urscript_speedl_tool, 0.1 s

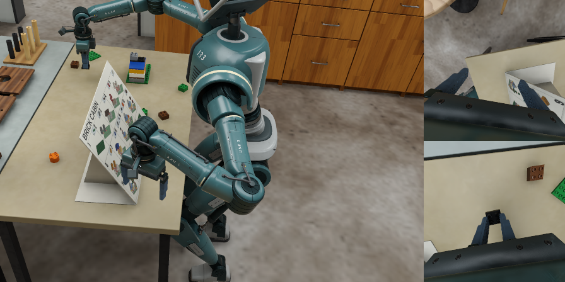R -438 953 1571, -1 100 0, -11 0 99, 24. L -107 903 843, 1 100 0, -90 1 43, 110. Base. Camera 1802, 6 64 76, 100 -10 0

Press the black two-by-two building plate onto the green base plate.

speedl(in_tool([-0.200, 0.147, -0.056, 0.00, -0.03, 0.07]), a=5) # right
rq_move(221) # right
speedl(in_tool([0.000, 0.000, 0.000, 0.00, 0.00, 0.00]), a=5) # left
rq_move(0) # left
set_base([0.000, 0.000, 0.00])
